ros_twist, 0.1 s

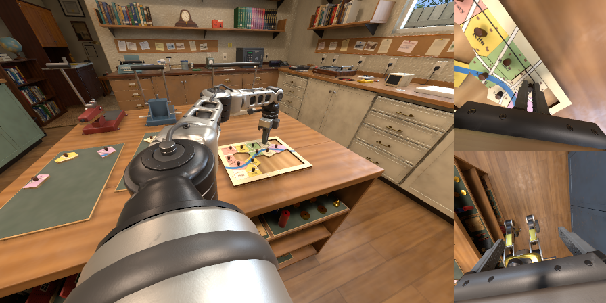R 306 -153 331, 0 0 -100, 0 -100 0, 110. L 426 618 37, -1 1 -100, 77 64 0, 10. Base. Head 72 35. Camera 67 84 404, 25 78 -57, 95 -31 0

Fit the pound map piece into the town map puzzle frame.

right_twist: {linear: {x: 0.000, y: 0.000, z: 0.000}, angular: {x: 0.00, y: 0.00, z: 0.00}}
right_gripper: {position: 0.110}
left_twist: {linear: {x: -0.004, y: 0.002, z: -0.009}, angular: {x: 0.00, y: 0.00, z: 0.00}}
left_gripper: {position: 0.000}
cmd_vel: {linear: {x: 0.000, y: 0.000}, angular: {z: 0.00}}
head: {pan: 0.00, tilt: 0.00}
